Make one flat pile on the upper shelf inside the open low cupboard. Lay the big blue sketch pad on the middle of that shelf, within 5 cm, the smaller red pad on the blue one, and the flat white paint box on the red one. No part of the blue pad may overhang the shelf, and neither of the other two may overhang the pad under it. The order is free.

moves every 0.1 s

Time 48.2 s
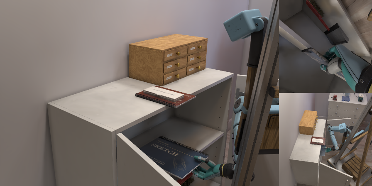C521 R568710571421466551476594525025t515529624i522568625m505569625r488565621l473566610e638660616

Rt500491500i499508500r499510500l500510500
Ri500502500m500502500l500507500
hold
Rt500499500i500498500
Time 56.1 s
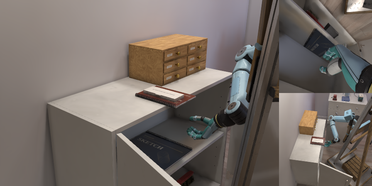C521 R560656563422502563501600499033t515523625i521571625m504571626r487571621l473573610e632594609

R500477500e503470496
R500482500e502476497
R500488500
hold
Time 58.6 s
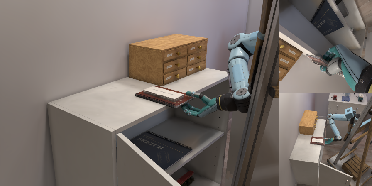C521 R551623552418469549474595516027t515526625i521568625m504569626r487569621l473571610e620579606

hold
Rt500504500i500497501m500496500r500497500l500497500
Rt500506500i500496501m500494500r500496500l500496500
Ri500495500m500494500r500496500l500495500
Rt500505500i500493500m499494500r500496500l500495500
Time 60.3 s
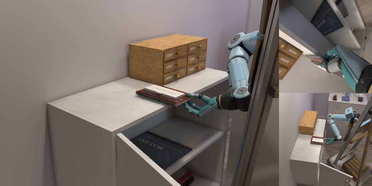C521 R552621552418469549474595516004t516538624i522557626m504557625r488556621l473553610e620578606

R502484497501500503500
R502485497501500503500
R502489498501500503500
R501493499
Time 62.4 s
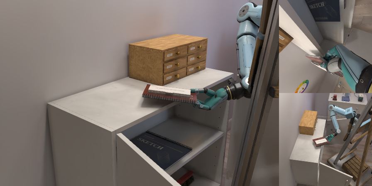C521 R556616551406465496465594499004t516538624i521557626m504557625r488555621l473553608e632544617

R519493493500479500500e515464503
R521494489501479501500t503534482m500490496r500494497e514470503
R525495485501479501500
R529498481500480501500
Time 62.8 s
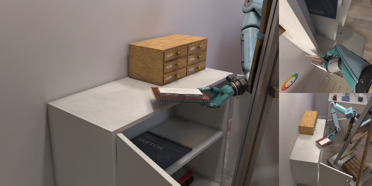C521 R563615547410465474466594492004t516538624i521557626m504557625r487555621l473553608e637533617

R533504475500480501500
R536511472500482501500
R536522472501486500500
R533532476501491499500
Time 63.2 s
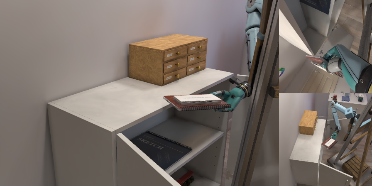C521 R574618538417466456469594486004t516538624i521557626m504557625r487555621l473553608e640534618

R526543483502497498500e500545502
R518549491502503497500
R509549500502508496500
R500545509502512496500
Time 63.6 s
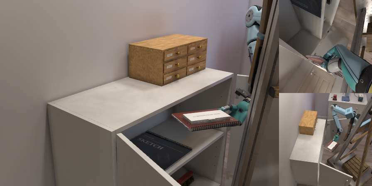C521 R581633534416470456472595488004t516538624i521557626m504557625r487555621l473553608e641550619

R491535519501516498500
R484525527500518499500e511528498
R480514533500520500500
R478507535500521501500
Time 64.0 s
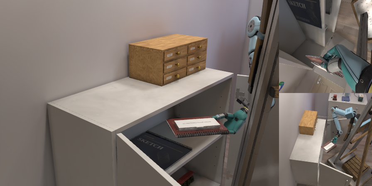C521 R577644543408473472473596495004t516538624i521557626m504557625r487555621l473553608e645561618

R478503536499521501500
R479502535499521501500e509512500
R482502534500521500500
R484503531500521500500
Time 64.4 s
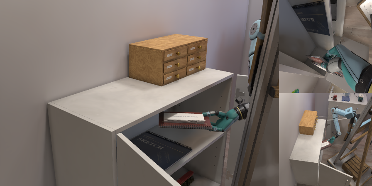C521 R570645556404472495472596501004t516538624i521557626m504557625r487555621l473553608e648565618

R487504528500521500500
R490505524500521501500
R493506519499521501500e505528493
R495506515500521501500
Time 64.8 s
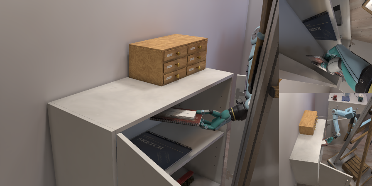C521 R566647565405473518474596508004t516538624i521557626m504557625r487555621l473553608e650572616

R496506510500520501500
R498505506500520502500
R500505502500518502500
R501504499500516502500t502534482
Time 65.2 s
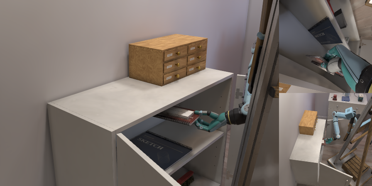C521 R565649569412472538476596514004t516538624i521557626m504557625r487555621l473553608e651584612

R501502498500512501500
R500501498500508501500
hold
hold
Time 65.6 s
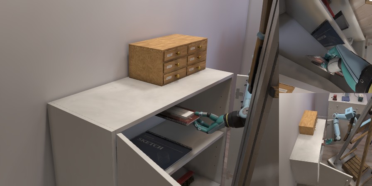C521 R566650569417472548477596516004t516538624i521557626m504557626r487555621l473553608e651591609

R500499499501501501500
Re497500500
hold
hold
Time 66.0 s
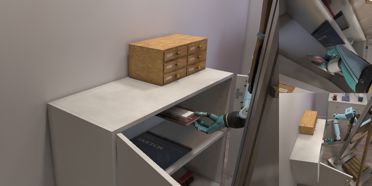C521 R566650569417472548477596517004t516538624i521557626m504557626r487555621l473553608e651591609

hold
Re492496501
Rr502493497e478488503
Re465481503
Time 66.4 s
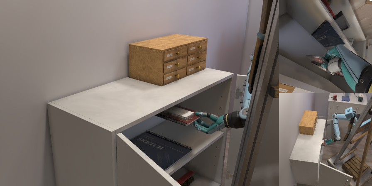C521 R566650569417472548477596517004t516538624i521557626m504557626r488555621l473553608e648589609

Re457477502
Re455477499
Rt502534483r500494497e461480498
hold
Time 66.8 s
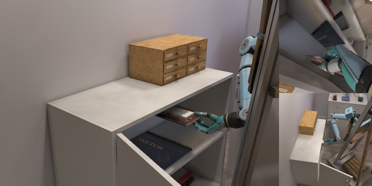C521 R566650569417472548477596517004t516538624i521557626m504557626r488555621l473553608e634582610

hold
R500498500
hold
hold
hold
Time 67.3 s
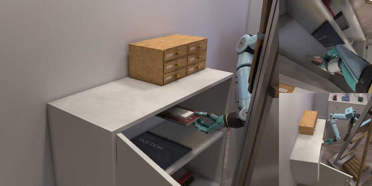C521 R566650569417472548477596517004t516538624i521557626m504557626r488555621l473553608e631581609

R500502500e499503500
R500506500e499508501
R500513500e498515502
R500518500e499522503
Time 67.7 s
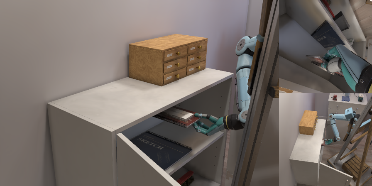C521 R566653569417472548477596517004t516538624i521557626m504557626r488555621l473553608e631583609

R500524500e499528503
R500529500e499532502
R500530500e499533502
R500528499e499532502
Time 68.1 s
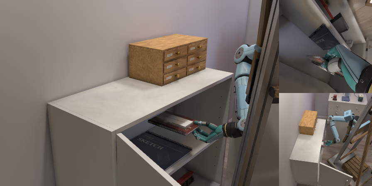C521 R566663569417472548477596517004t516538624i521557626m504557626r488555621l473553608e631592610

R500525499e498529503
R500524499e498529503
R500523500e498528504
R500525500e499530503
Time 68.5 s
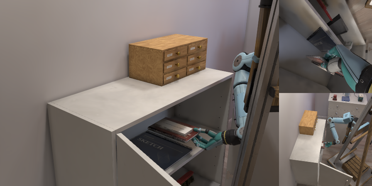C521 R566672569417472548477596517004t516538624i521557626m504557626r488555621l473553608e630602611

R500524500e499529503
R500524499e499529503
R500523499e498528503
R500523499e498528503
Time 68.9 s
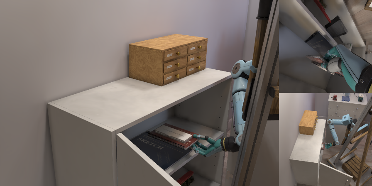C521 R566680569417472548477596517004t516538624i521557626m504557626r488555621l473553608e629612612

R500523500e498528503
R500524500e498529503
R500526499e498530503
R500525499e498530503
